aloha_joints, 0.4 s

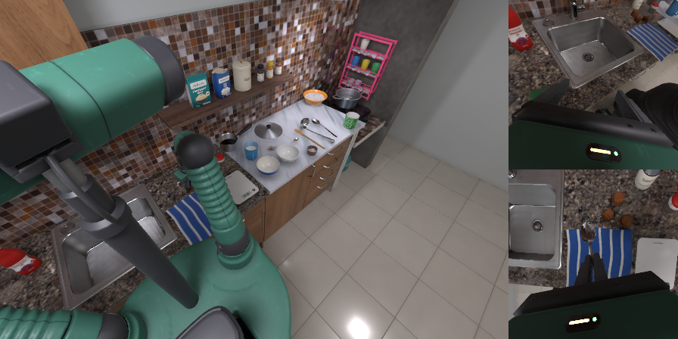R joints -1 15 -11 119 17 32 -38, 490 -229 423, 27 7 -96, 26 -97 1, 7. L joints 46 37 -28 117 59 73 -158, 330 431 377, 50 -50 -71, -71 -71 0, 104. Torso joints 733. Base. Camera -224 -53 1218, 53 -44 -73, -65 -76 -2
[0.799, 0.639, -0.487, 2.033, 1.027, 1.278, -2.755, 0.95, -0.018, 0.262, -0.185, 2.084, 0.304, 0.554, -0.659, 0.06, 0.733, 0.000, 0.000, 0.000]

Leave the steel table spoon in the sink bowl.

[0.797, 0.636, -0.487, 2.037, 1.027, 1.276, -2.756, 0.95, -0.014, 0.262, -0.184, 2.084, 0.307, 0.554, -0.664, 0.00, 0.733, 0.000, 0.081, 0.002]
